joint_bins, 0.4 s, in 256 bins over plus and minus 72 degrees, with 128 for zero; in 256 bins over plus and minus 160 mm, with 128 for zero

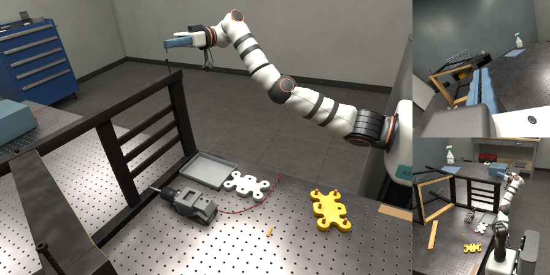R joints 141 62 42 24 -88 -38, 246 -706 413, 92 -38 10, -36 -92 -15, 3. Torso joints 529. Camera 876 -182 627, -68 -47 -56, -51 86 -10

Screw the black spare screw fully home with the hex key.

130 127 126 126 128 127 6 116
